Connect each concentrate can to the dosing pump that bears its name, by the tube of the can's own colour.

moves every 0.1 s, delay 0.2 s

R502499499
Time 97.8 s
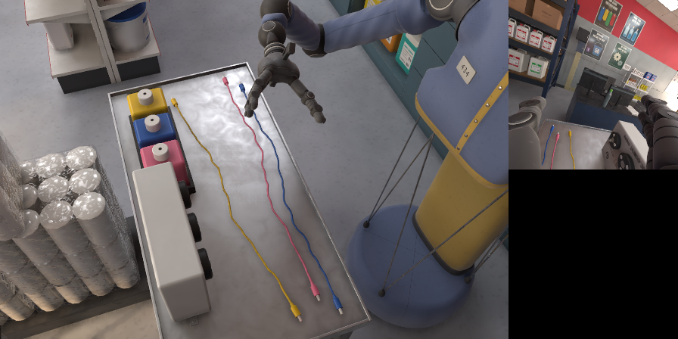C554 R523713448511507401406468488152t500408677i515590678m485590678e562780598

R502499499
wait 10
Re506497503
Re508495504
Re510494504
Re511494504
Re512492504
R501500499e512491504
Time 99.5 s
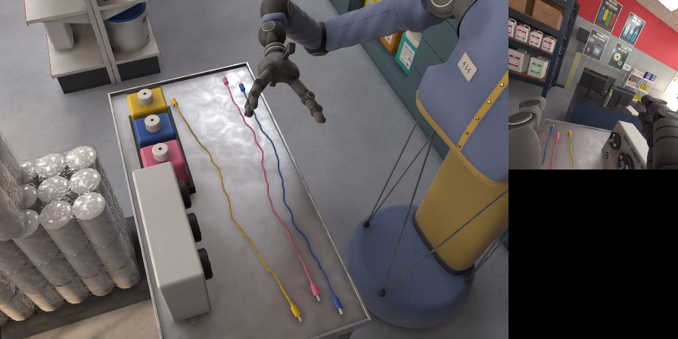C554 R523713448511507401406468488152t500408677i515590678m485590678e564778598

Re513489504
Re514488505
Re514487505
Re514487504
Re514486504
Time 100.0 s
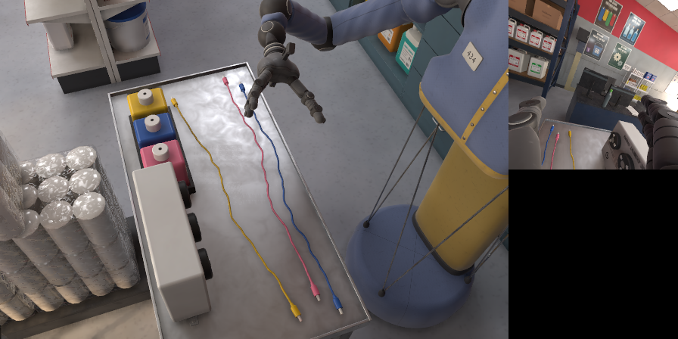C554 R523713448511507401406467487152t500408677i515590678m485590678e570772600

Re514485504
Re514485504
R501498500e514484504
Re513483504
Re513483504
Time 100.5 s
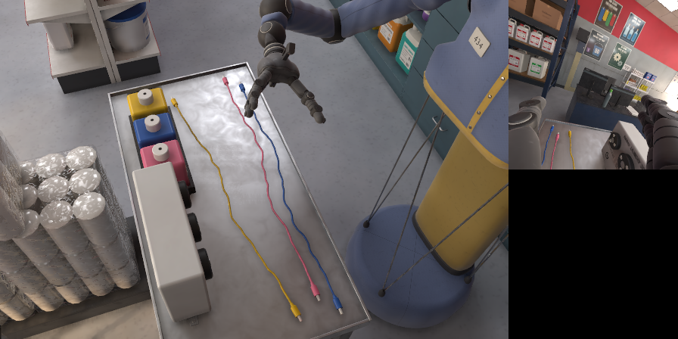C554 R523713448511507401406468487152t500408677i515590678m485590678e576765601

Re513484504
Re512483503
Re511484503
Re509486503
R502498499e507488503
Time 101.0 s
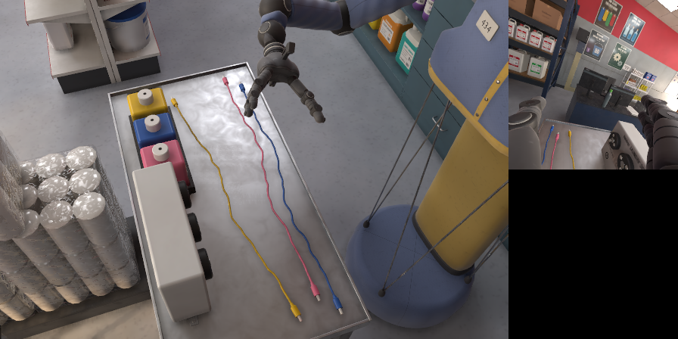C554 R523713448511507401406468487152t500408677i515590678m485590678e584755602

Re506490502
R501498499
Re503494502
R501497499
hold
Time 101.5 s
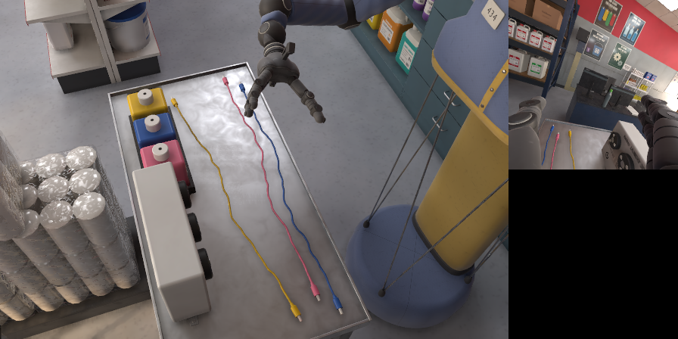C554 R523713448511507401406468487152t500408677i515590678m485590678e587751602

hold
hold
hold
R501500503500499502500t500504500i500496500m500496500
R499502507500496503500t500512500i500488500m500488500
R496505513499493505500
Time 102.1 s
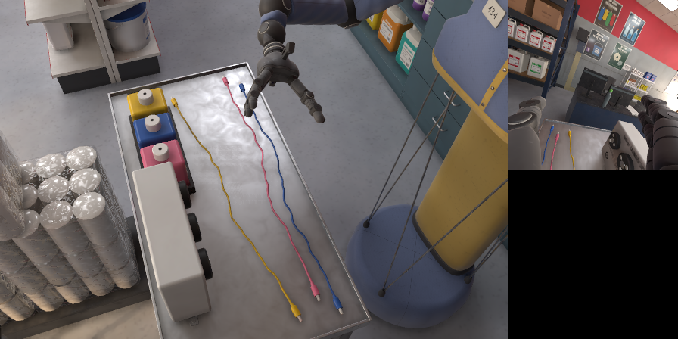C554 R523713448511507401406467487152t500408677i515590678m485590678e586750602

R493508519499490507500t500510499i500490499m500490499
R492511525500487509500t500508499i500490499m500490499
R491511528500485511500t500507500i500489500m500489500
R490511529499484512500t500506500i500488500m500488500
R491511528499485511500t500506500i500488500m500488500
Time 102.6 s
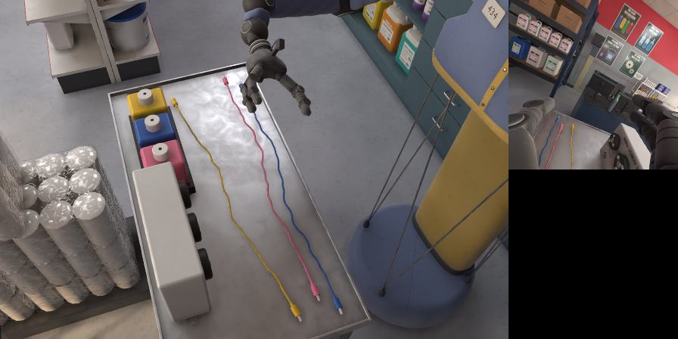C554 R519718460529509405417454470122t500426677i515571678m485571678e577739610

R491510526500485510500t500507500i500488500m500488500
R492510525500486510500t500508500i500488500m500488500e462449514
R492510525500486510500t500508500i500488500m500488500e462447512
R492510527500486511500t500509500i500488497m500488497
R492509523500487510500t500509500i500488491m500488491
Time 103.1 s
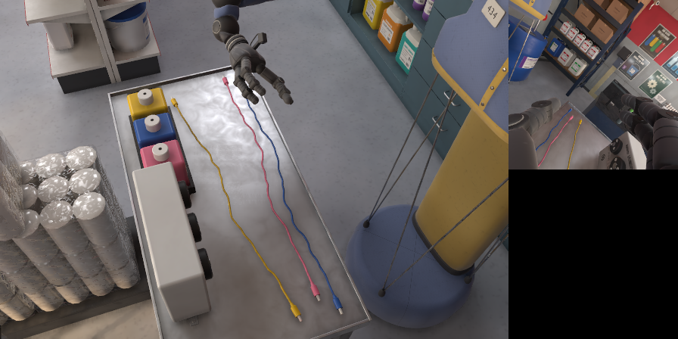C554 R515724474549514414435440453097t500435677i515555678m485555678e563722615

R494506517500490507500t500510500i500487485m500487485
R497505513500492506500t500509500i500488485m500488485e477475494
R498504512501492506500t500511496i500489491m500489491e476467497
R498504511501492506500t500512489i500490496m500490496e475461498
R497504511500493505500t500512485i500494499m500494499e477462498
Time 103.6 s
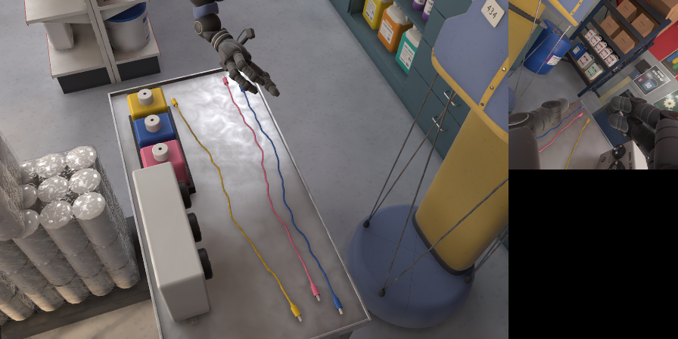C554 R511729485562521424454431444062t500449677i515534662m485534662e549705615

R497503510500494504500t500512486i500495499m500495499e480465497
R498503510500494504500t500510492i500497500m500497500e481465496
R499503509500494505500t500508496e480465494
R498503509500494505500t500506499e481465492
R498503509501494505500t500505500e482467490
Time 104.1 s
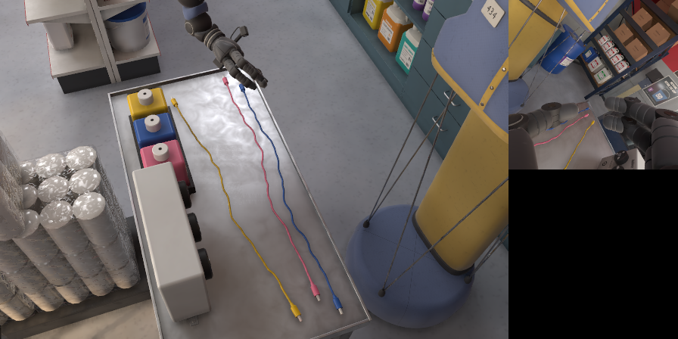C554 R508732492569526433469427439033t500469659i515525660m485525660e537682615

R498504510501495505500e483468491
R499504509500494504500e484469487
R499503510500494504500e482469485
R498503509500494505500e483469484
R498504510500494505500e484469483
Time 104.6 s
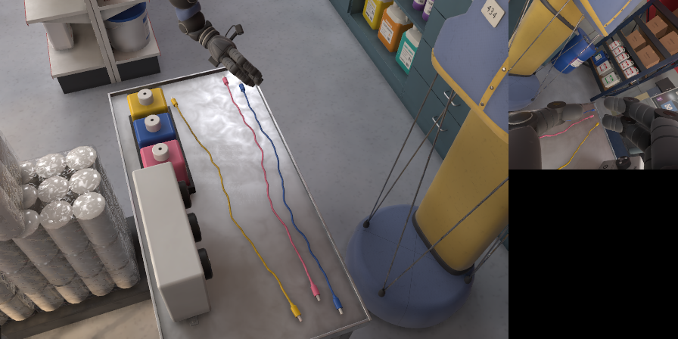C554 R507735498574531440481425437028t500474659i515525660m485525660e529666611

R499504511500493505500e481468479
R498505512501492506500e480466475
R497504512500492506500e481468473
R497506514500491507500e481468471
R496508518500489508500e478463464
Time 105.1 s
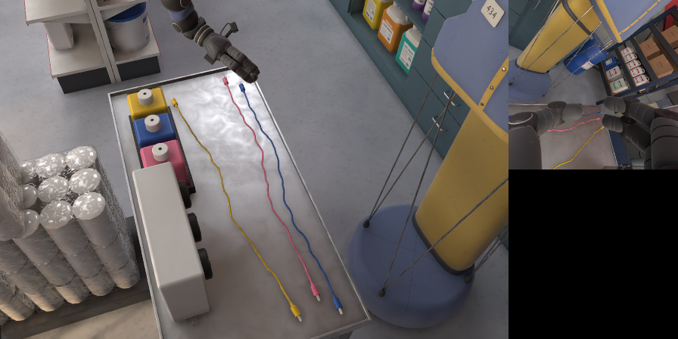C554 R504738505577538449496423436028t500474659i515525660m485525660e522649603

R495509522500487510500e479457459
R494511524500485511500e479456455
R493512527500484512500e482458454
R493511528500484512500e486468460
R493511529500484512500
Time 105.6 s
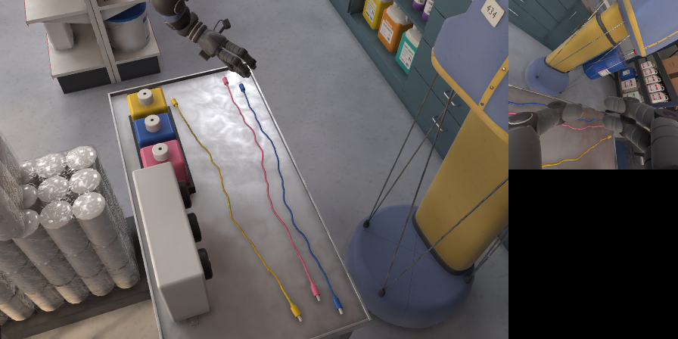C554 R500744517579549464520423439028t500474659i515525660m485525660e515633590

R494513529500484512500
R494514528500484512500e496497489
R494517527500483512500e498502496
R494520527500484512500e499504499
R494523526499484512500e500505502
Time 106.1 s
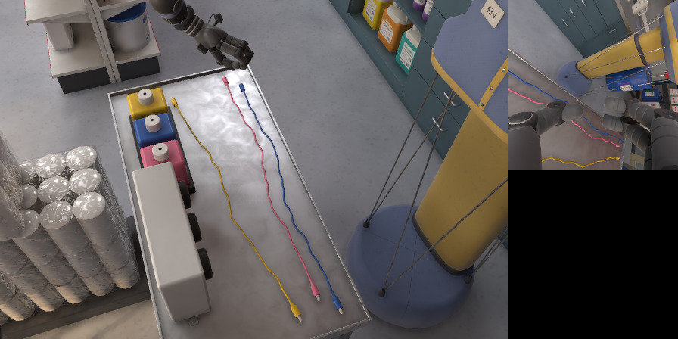C554 R495752536573567488555431452028t500474659i515525660m485525660e513622582

R494526526499484512500e501507505
R494528528500484512500e502509508
R494529528500485512500
R494529527499485513500e506515517
R494529527499484513500e510522526
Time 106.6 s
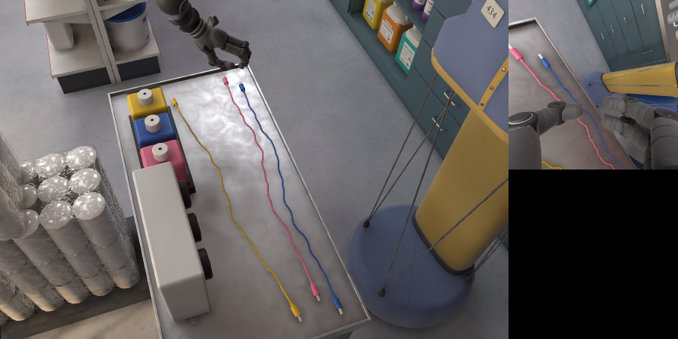C554 R490765550561579504576443470028t500474659i515525660m485525660e514624585

R494528528499485513500e512526528
R494528529499485512500e514525530
R493528528499485512500e515525529
R494529529499484513500e518526531
R494529528499485513500e520526532
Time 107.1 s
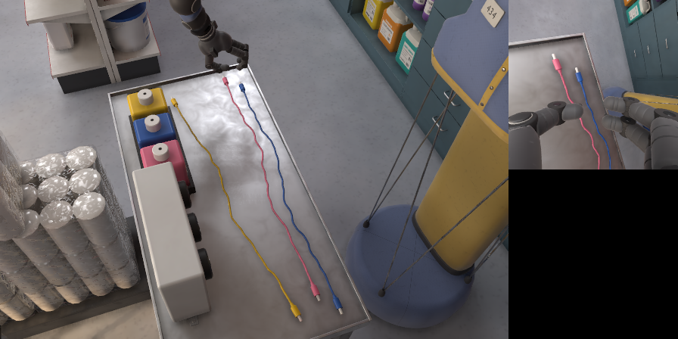C554 R485783568538591518593462498028t500474659i515525660m485525660e522635602

R494528528499485513500e521525531
R495526525499487512500e522527530
R495521522499489510500e521524526
R497515516499492507500e516521519
R498507509500495505500e510512511
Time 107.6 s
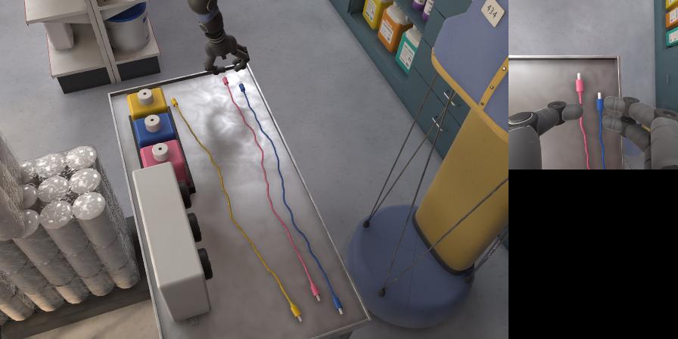C554 R481799582514596523595480523028t500474659i515525660m485525660e533648618

R500503503500497503500
R501499500
hold
hold
hold
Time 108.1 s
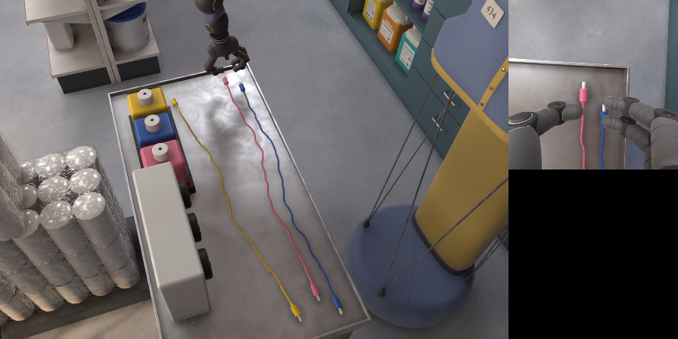C554 R480801585509597523595484528028t500474659i515525660m485525660e536650621

hold
R502497499
R503497499
hold
hold
hold
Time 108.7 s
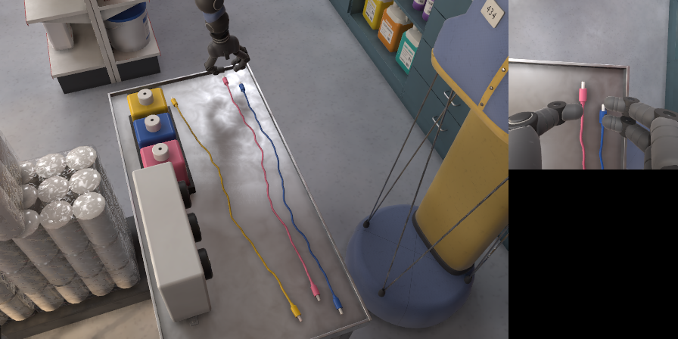C554 R480801585509597523595485528028t500474659i515525660m485525660e536650622

R500501499
R499506499
R498513500
R496518500500500501500e495515493
R495520500e496520493
R496521500e496519492
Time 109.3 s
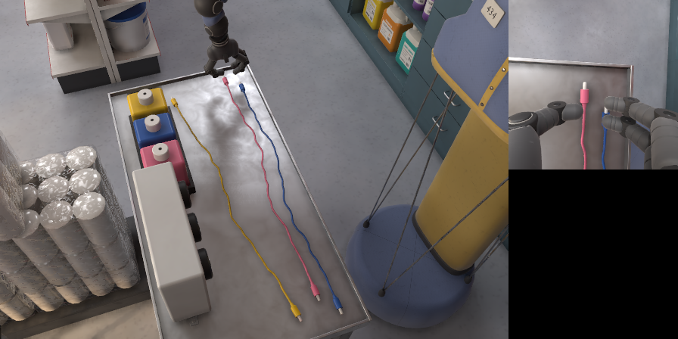C554 R478806585509597523595485528028t500474659i515525660m485525660e535653620

R498518500
R499515500
R500510499
R501507499
R501504500
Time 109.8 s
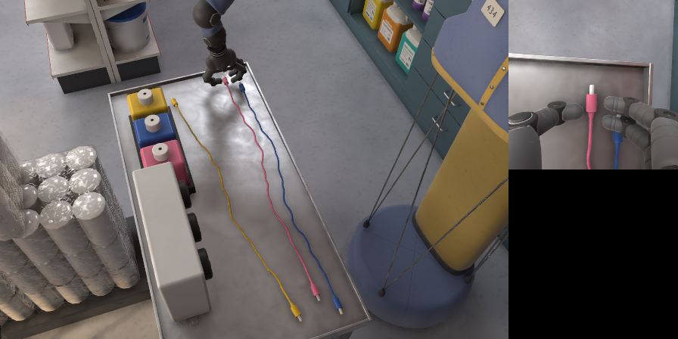C554 R477816585508597523595485528028t500474659i515525660m485525660e533660616

R502502500
R502500499
hold
hold
R501498500
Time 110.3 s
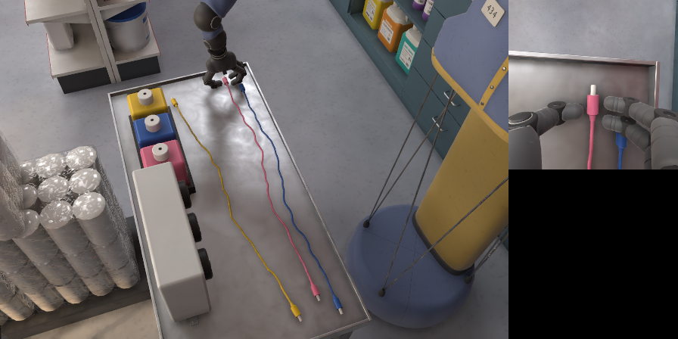C554 R477818585508597523595485528028t500474659i515525660m485525660e532661616

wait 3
R501499499
R501500499
R502501500
R502501500
R501498500
hold
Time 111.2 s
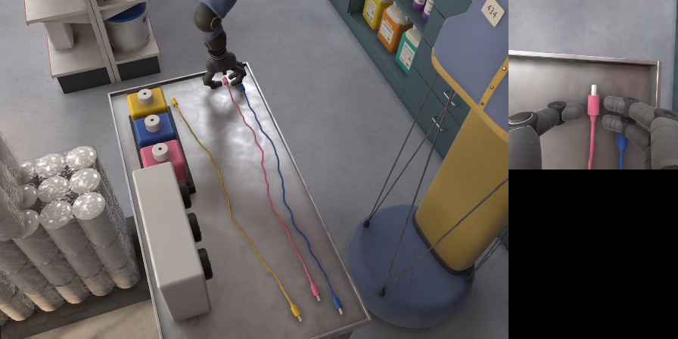C554 R477819585508597523595485528028t500474658i515525660m485525660e532661616

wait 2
R502498499
hold
Rt500502500i500496500m500496500
R502499499t500504500i500495500m500495500
R503501499i500495500m500495500
Rt500504500i500495500m500495500
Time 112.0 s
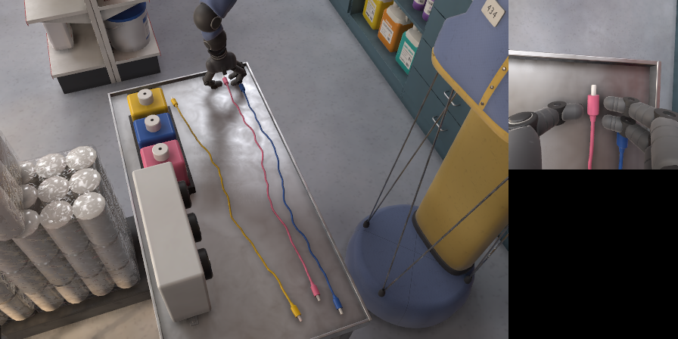C554 R477819585508597523595485528025t500475659i515523660m485523660e532661616

R502500499i500495500m500495500
Rt500502501i500495500m500495500
Rt500503501i500495500m500495500
Rt500503501i500499500m500495500
Rt500498501m500495500
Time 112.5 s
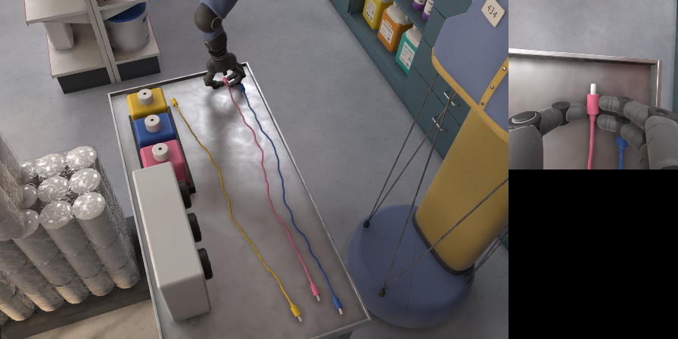C554 R477819585508597523595486528014t500480658i515516660m485516660e532661616

Rt500502499i500496498m500497498
Rt500512493i500488494m500490494
Rt500521488i500481490m500484490
Rt500523485i500480488m500481488
Ri500479488
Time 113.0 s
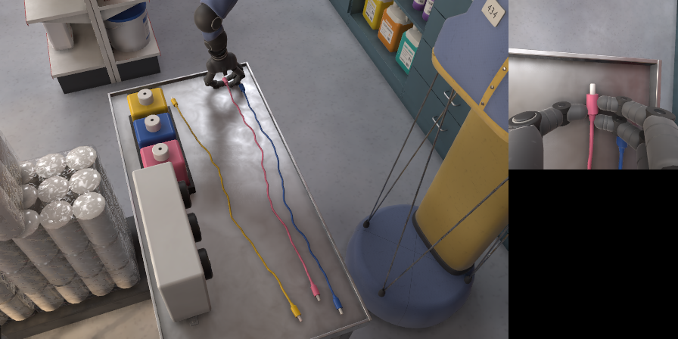C554 R477819585508597523595485528009t500481658i515514660m485512660e532661616

hold
Rt500523486
R502497500m500481489
R502494500
R501489499t500521487i500479489m500482490
R500482496498501501500t500518489i500482490m500484491
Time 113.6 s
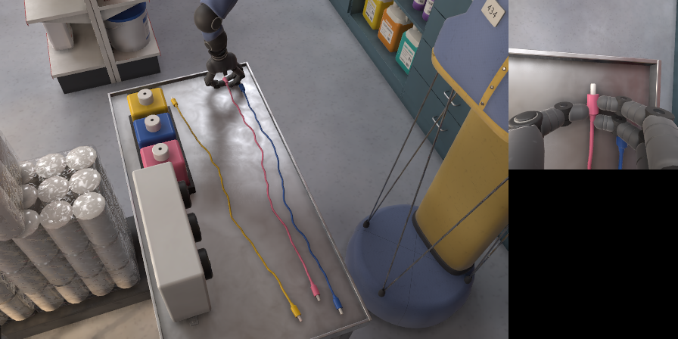C554 R477819585508597523595485528007t500483658i515514660m485512660e532661616

R498477491496502501500t500517490i500483491m500485492
R495472485493504502500
R492468478489506503500
R490466472486508504500t500518489i500482490m500484491
R490465469484509505500
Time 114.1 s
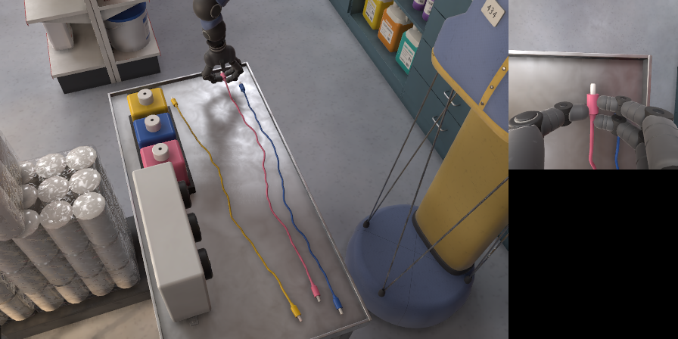C554 R475807578506599513597491524007t500483658i515514661m485512660e538656623

R489465468484509505500t500521487i500480489m500482489
R488465467483510505500t500523485i500478487m500480488e517492517
R488465466483510505500t500524484m500480487e517493516
R489466466483509505500i500477486e516497515
R489466466482509505500m500480487e517497515
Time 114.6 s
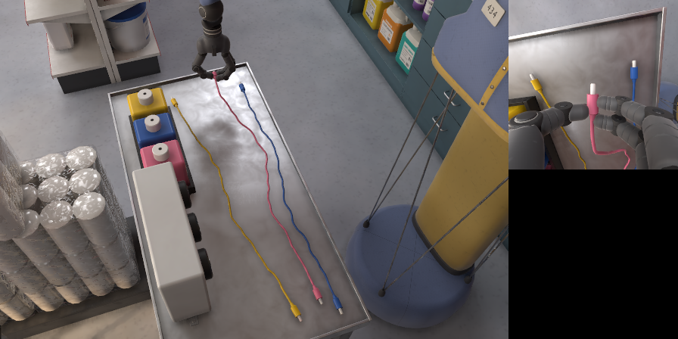C554 R468789561496599484600505507007t500483658i515514661m485511660e547651633

R489466467482510505500
R489467466483510505500
R490470464483509505500
R490474462483509505500
R489478460482510506500
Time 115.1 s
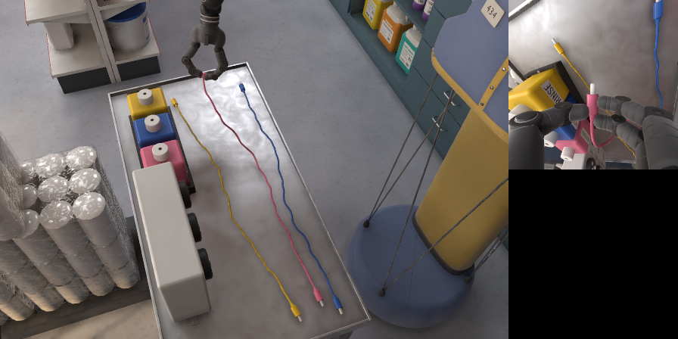C554 R462774543484590460599513489007t500483658i515514661m485511660e554650639

R489483457482510506500
R489486456482509506500
R489487454482509506500
R489487454483510505500
R489487453482510505500e488512489
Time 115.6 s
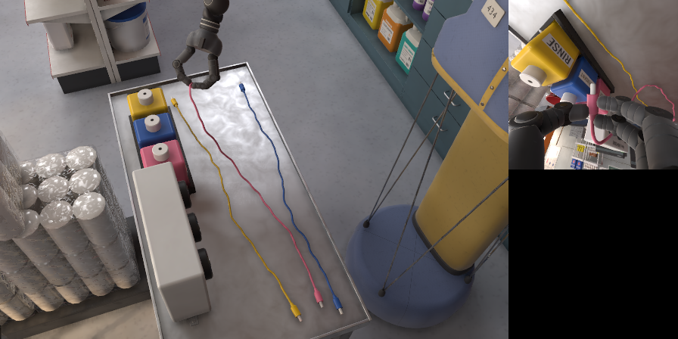C554 R454763519466570437593515466007t500483658i515514661m485511660e556654640

R489488454482510506500e486513487
R489489454483510506500
R489490455483510506500
R489489454483510506500
R488492456484510506500
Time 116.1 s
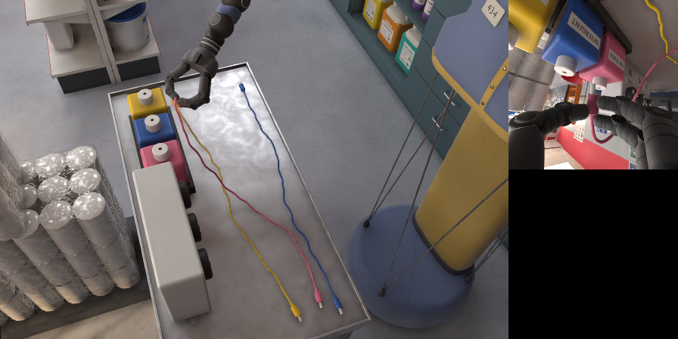C554 R446756494448545427584510446007t500483658i515514661m485511660e548661632

R486496458485509505500
R485501463487507504500
R484506470491506504500e481527470
R486507479494504503500e484521474
R491506486496503502500
